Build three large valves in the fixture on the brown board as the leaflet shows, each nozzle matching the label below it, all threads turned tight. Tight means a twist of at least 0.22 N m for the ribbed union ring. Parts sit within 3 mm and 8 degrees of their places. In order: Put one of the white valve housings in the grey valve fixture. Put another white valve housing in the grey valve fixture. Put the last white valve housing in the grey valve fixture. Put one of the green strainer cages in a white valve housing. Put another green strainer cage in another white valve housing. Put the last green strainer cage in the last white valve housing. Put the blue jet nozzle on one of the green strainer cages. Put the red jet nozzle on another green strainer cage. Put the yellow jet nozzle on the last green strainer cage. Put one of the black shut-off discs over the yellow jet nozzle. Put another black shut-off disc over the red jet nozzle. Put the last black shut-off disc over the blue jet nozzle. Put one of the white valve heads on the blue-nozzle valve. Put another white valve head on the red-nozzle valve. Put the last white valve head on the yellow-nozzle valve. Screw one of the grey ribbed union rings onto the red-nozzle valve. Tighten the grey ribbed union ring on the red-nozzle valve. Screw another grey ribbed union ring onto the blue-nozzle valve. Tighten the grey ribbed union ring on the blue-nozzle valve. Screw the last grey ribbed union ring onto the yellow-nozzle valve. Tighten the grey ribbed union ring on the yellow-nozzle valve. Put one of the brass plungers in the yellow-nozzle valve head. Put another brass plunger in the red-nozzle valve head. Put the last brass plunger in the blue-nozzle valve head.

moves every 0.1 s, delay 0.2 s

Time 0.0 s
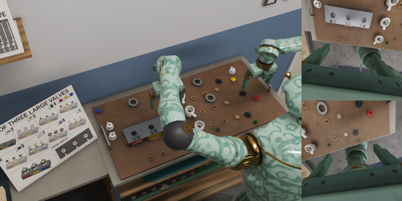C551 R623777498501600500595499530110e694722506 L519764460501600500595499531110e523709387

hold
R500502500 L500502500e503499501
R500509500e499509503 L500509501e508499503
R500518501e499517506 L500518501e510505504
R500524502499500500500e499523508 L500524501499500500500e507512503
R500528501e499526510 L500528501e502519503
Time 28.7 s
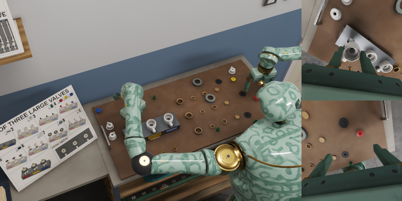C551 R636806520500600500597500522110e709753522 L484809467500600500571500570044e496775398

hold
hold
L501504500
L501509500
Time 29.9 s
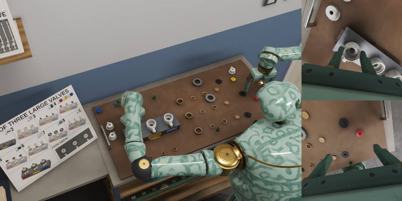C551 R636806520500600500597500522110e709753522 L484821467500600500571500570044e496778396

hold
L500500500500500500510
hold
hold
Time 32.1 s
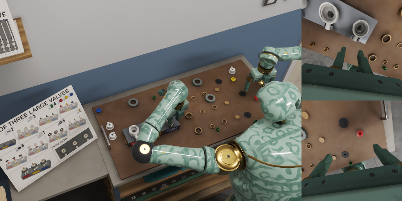C551 R636806520500600500597500522110e708753522 L533810471499600500585501553032e496771409

L550513505500506499500
L550514504500506499500e511502543
L550514504500506499500
L550515504500507499500
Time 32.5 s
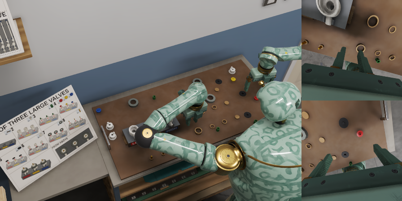C551 R636806520500600500597500522110e708753522 L552815473499600500588501547032e498769425

L549515504500506499500
L545514504500505499500
L538512504500505499500
L528508502501504499500e519508526
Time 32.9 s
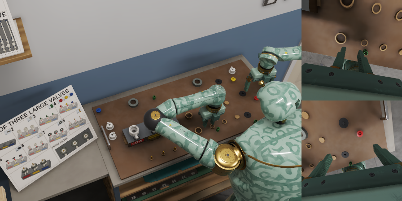C551 R637806520500600500597500522110e708753522 L575822475499600499593501538032e507769445

L519505501e513508517
L510503500500501499500e506504508
L504501500500501499500e501501502
hold
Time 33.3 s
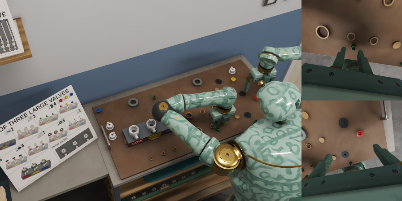C551 R636806520500600500597500522110e708753522 L586826476499600500594501533032e515771457

hold
L501505500
L503510500
L502512500
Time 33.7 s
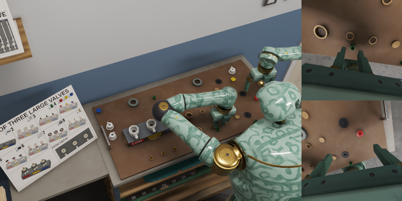C551 R637806520500600500597500522110e709753522 L586826476500600500594500533032e516771457

L501512499
L500509499
L500505500
L500502500
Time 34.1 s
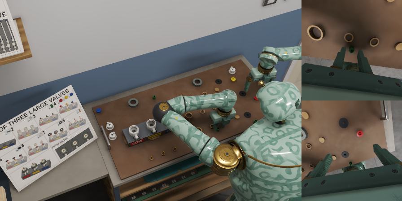C551 R637806520500600500597500522110e709753522 L587831476500600500595500533032e516775458

hold
hold
L500499499500500500497
L500499500500500500496
hold
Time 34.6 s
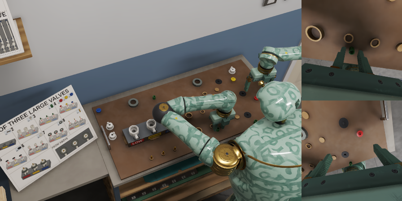C551 R637806520500600500597500522110e709753522 L587832476500600500595500533032e516776459

L500500500500500500497
L500500499
L500500499500500500497
hold
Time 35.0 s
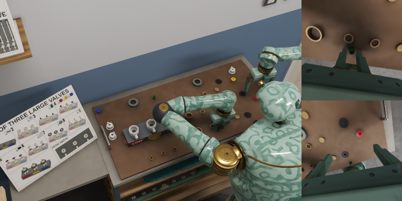C551 R637806520500600500597500522110e709753522 L587832476500600500595500533025e516776459

L501499499500500500497
hold
L500499500500500500497
hold
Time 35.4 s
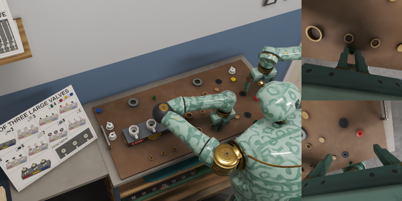C551 R636806520500600500597500522110e709753522 L587832476500600500595500533019e516776459

L500500500501500500497
hold
hold
hold
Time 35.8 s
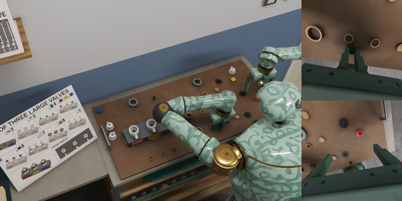C551 R636806520500600500597500522110e709753522 L587832476500600500595500533014e516776458

hold
L498491499500500500496
L494482499500500500509
L483476499
L471474499e480489472
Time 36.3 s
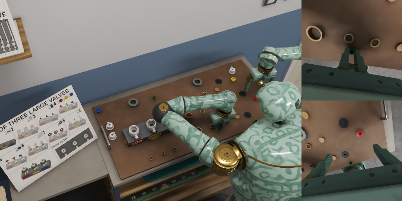C551 R636807520500600500597500522110e709753522 L586831476500600500595500533014e516775458

L461476498
L456480498
L453484498
L452486499
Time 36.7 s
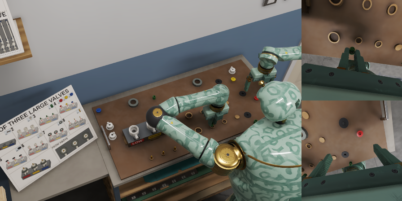C551 R636806520500600500597500522110e709753522 L575820476501600501595499533015e508770447

L452489498
L452490498
L451491499
L450492499499500501500
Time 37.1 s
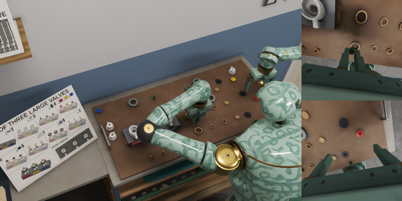C551 R637806520500600500597500522110e709753522 L554814476501600501594499533015e499770428

L451494498e495509475
L450496498
L450498499
L451499499
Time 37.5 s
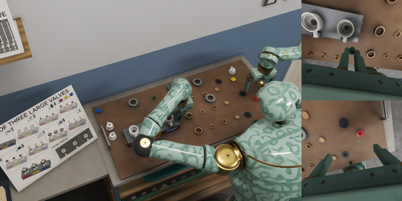C551 R637806520500600500597500522110e709753522 L536811476501600500594499533015e496772415

L456501498
L462503499
L472505499
L482506499
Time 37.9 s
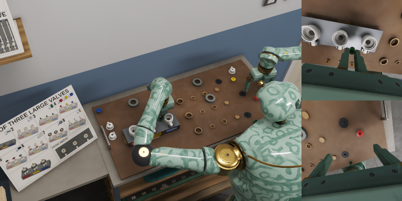C551 R636806520500600500597500522110e709753522 L515810476501600500594499533015e495775407

L491504499
L498501500
hold
hold
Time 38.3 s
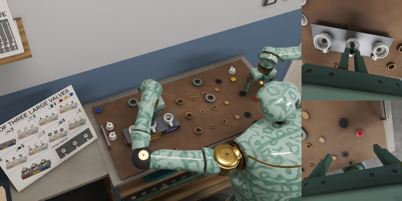C551 R636806520500600500597500522110e709753522 L504813475500600500594500533015e495777406

L501501500500500505500
L502503501499500509500
L502505501499500507500
L501506500
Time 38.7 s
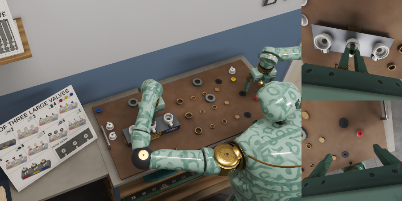C551 R636806520500600500597500522110e709753522 L504813476497600500594503533015e495777406

L500507499
L500506499
L500505499
L500503500
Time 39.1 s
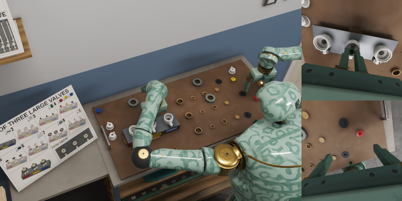C551 R636806520500600500597500522110e709753522 L504816476491600499594509533015e495777407

hold
hold
hold
L501500499
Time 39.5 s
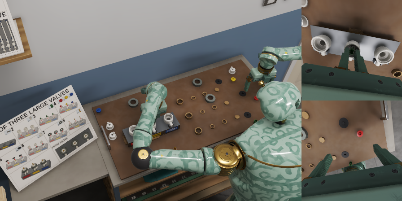C551 R636806520500600500597500522110e709753522 L504817476491600499594509533015e495778407

L501500498
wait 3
L500499500
L499499500
hold
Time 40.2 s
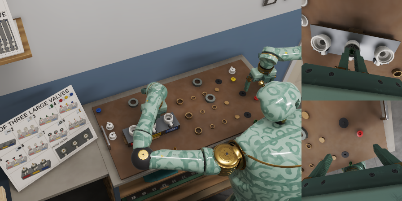C551 R636806520500600500597500522110e709753522 L505818476491600499594509533015e495778406

hold
hold
L501500500500500500510
hold
hold
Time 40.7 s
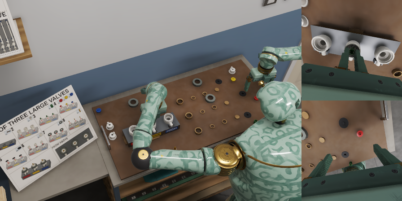C551 R636806520500600500597500522110e709753522 L504817476491600499594509533015e495778406

L500499499
hold
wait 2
R510498504500503500500 L503491500
R521497508500508500500 L508483501500500499500
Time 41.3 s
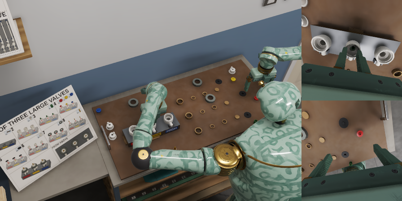C551 R636806520500600500597500522110e709753522 L504817476491600499594509533025e495778406

R533496513500512500500 L523480502500501499500
R541496517500515500500 L537484503500502499507
R546497520500517500500 L545490504
R548498521500518500500 L549495505500502499500
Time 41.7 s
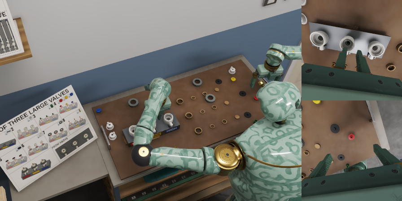C551 R647805524500600500600500509110e717754519 L511811476492600499595508532025e495775408

R550499522500519499500 L551498505500502499500
R550499521500519499500 L552501504500502499500
R545500519501517499500 L551502504500502498500
R538501517501514499500 L551504505500502498500
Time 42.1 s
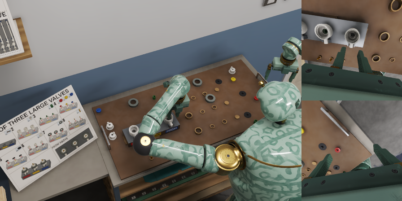C551 R668805533499600500598500482110e734760510 L532809478493600499595507529032e497771418

R528502512500511499500 L551505505500502499500e513496539
R518502508500507499500 L551506505500503499500e515498540
R509501504 L551507505500503498500
R503500501500501500500 L550507505500502498500
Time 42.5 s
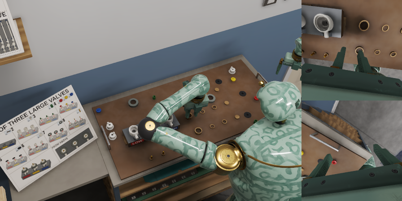C551 R682806539500600500593500463110e743765503 L554811480493600499596507526032e501767432

L551507505500502498500
L551507505500502498500
L551508505501502498500e531501538
L551508505501502498500e534504537
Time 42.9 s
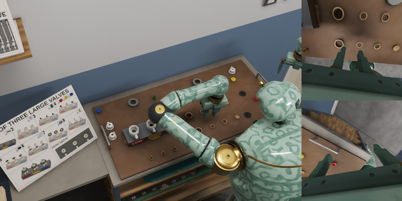C551 R684806540500600499592500461110e743766502 L576814482495600499597505523032e511764450

L551509505500502498500e538504535
L551509505500502498500e540504532
L551509505501502498500e540505528
L550510505501502498500e542506525
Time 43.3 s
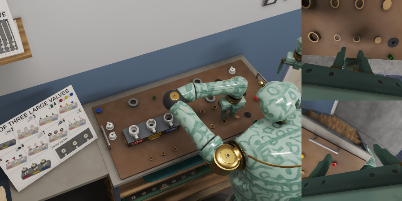C551 R684806540500600500592500462110e743766502 L598818484496600499598504520032e527764466

L550510505501502498500e544508522
L549510505501502498500e545510519
L546509504500502498500
L540508503500502498500
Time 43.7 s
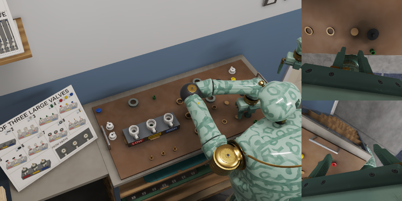C551 R684806540500600500592500462110e743766502 L619822486497600500598503517032e546766477

L529505503501502498500
R500499499 L519503502
L510502501
hold
